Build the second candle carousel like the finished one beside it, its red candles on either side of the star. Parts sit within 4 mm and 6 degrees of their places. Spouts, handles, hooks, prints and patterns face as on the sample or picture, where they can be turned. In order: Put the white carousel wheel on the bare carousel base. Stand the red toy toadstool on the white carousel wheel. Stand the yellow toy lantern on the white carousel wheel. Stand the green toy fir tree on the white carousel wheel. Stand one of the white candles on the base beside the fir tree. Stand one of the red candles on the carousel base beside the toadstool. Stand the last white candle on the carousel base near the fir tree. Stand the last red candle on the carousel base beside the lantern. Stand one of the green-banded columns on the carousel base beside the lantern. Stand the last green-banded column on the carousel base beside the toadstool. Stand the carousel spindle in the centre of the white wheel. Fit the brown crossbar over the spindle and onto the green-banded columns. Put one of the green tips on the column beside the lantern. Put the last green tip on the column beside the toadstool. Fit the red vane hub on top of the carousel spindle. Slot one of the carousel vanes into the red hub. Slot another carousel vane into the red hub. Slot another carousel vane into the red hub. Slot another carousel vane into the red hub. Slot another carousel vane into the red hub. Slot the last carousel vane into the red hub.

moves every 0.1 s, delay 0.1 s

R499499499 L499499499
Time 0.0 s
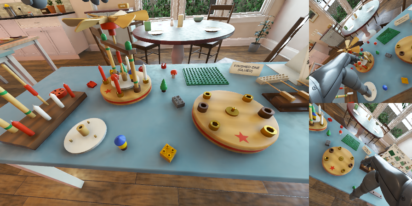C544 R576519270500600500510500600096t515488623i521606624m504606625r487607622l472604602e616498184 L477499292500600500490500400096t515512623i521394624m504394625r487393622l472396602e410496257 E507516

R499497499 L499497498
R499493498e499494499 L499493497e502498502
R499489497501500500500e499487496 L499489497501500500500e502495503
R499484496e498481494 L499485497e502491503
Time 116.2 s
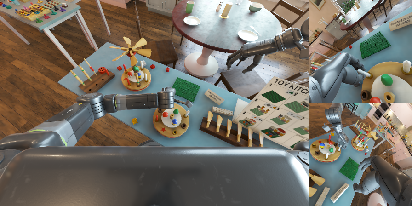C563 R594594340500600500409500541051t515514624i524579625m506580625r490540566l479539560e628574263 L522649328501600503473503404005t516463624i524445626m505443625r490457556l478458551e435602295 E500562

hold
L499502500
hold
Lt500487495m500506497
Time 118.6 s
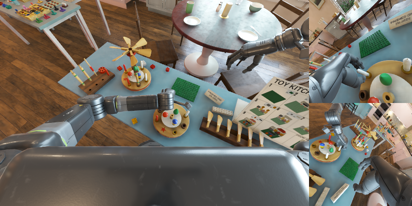C563 R594594340500600500409500541051t515514624i524579625m506580625r490540566l479539560e628574263 L522652328500600503473503404025t515472624i525433625m505432625r490458559l478459553e435603294 E500562

L500497499t500502501i499501501r500500503l500500502
L500488499r500500502l500500502e501494505
L499477499r500500502e500491508
L499465500r500500502e501488511
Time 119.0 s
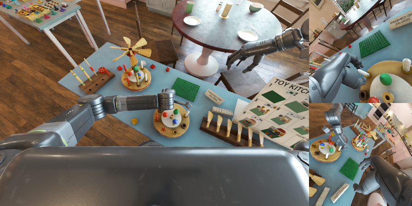C563 R594594340500600500409500541051t515514624i524579625m506580625r490540566l479539560e628574263 L523651328501600503472503404031t515476625i523430625m506430625r490459564l478460557e435603295 E500562

L499458499l501500501e502486512
L499459499r500500501
L499466499
L499477499l500501501
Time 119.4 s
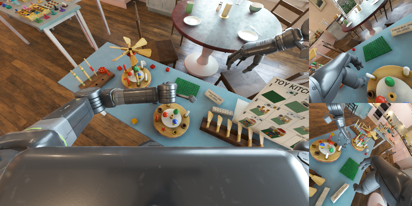C563 R594594340500600500409500541051t515514624i524579625m506580625r490540566l479539560e628574263 L522635328501600503473503404031t515476625i523431626m506430625r490459566l479460559e436597299 E500562

L499485500
L499493499
hold
hold
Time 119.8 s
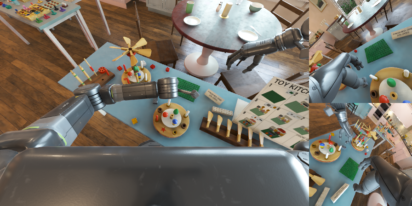C563 R594594340500600500409500541051t515514624i524579625m506580625r490540566l479539560e628574263 L522628328501600503473503404031t515476625i523431626m506430625r490460566l478461560e436595301 E500562

hold
B499502495
B496509482
B493519464
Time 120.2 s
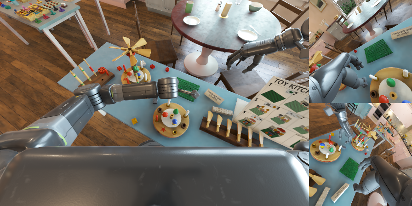C563 R594594340500600500409500541051t515514624i524579625m506580625r490540566l479539560e627574264 L522629328500600503473503404031t515476625i523431626m506430625r490460566l478461560e436595300 E500562

B490527447
B488532438
B488532438
B489528446
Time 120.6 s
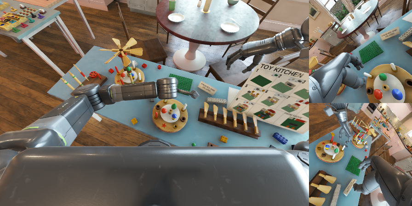C563 R593594340500600501409500541051t515514624i524579625m506580625r490540566l479539560e628574267 L522628328501600503473503404031t515476625i523431626m506430625r490460566l478461560e436595300 E500562

B492521459
B496511477
hold
hold
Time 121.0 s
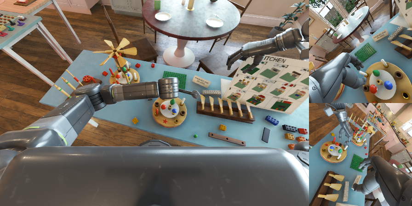C562 R595593341500600501409500541051t515514624i524579625m506580625r490540566l479539560e629574264 L523628328501600503472503404031t515476625i523431626m506430625r490460566l478461560e438595302 E500562

hold
hold
hold
hold
